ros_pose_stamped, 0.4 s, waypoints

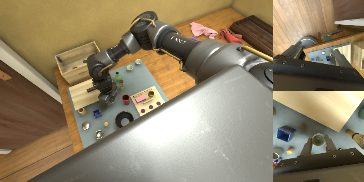R 445 -54 55, 0 0 -100, 59 -81 0, 42. L 411 371 318, 0 0 -100, 84 -54 0, 110. Base. Head -30 62. Camera 106 -32 738, 41 -23 -88, -50 -87 0
right_pose: {position: {x: 0.4454, y: -0.0537, z: 0.0548}, orientation: {x: -0.951, y: -0.310, z: 0.000, w: 0.001}}
right_gripper: {position: 0.0425}
left_pose: {position: {x: 0.4114, y: 0.3713, z: 0.3175}, orientation: {x: 0.878, y: 0.479, z: -0.001, w: 0.000}}
left_gripper: {position: 0.1100}
base: {forward: 0.0000, left: 0.0000, turn_left: 0.000}
head: {pan: -0.522, tilt: 1.082}

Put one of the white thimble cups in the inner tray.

right_pose: {position: {x: 0.4118, y: -0.0969, z: 0.1264}, orientation: {x: -0.951, y: -0.311, z: 0.001, w: 0.001}}
right_gripper: {position: 0.0329}
left_pose: {position: {x: 0.4111, y: 0.3712, z: 0.3177}, orientation: {x: 0.878, y: 0.479, z: 0.000, w: 0.000}}
